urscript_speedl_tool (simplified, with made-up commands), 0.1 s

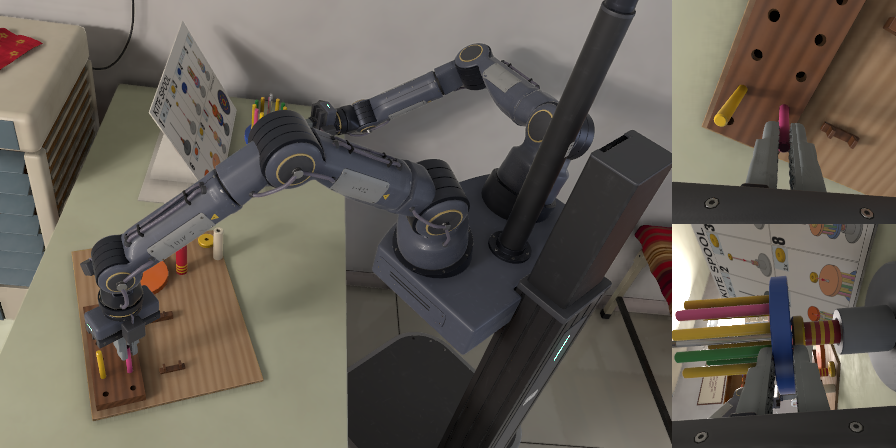R 18 990 1353, -87 0 -49, 0 100 0, 14. L -228 1009 690, -1 100 0, 75 0 66, 8. Base. Camera 1100, 10 69 72, 99 -14 0

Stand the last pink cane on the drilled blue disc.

right: speedl(in_tool([0.000, 0.000, 0.000, 0.00, 0.00, 0.00]), a=5)
right: rq_move(255)
left: speedl(in_tool([0.007, 0.003, -0.127, 0.00, 0.00, 0.00]), a=5)
left: rq_move(255)
set_base([0.000, 0.000, 0.00])
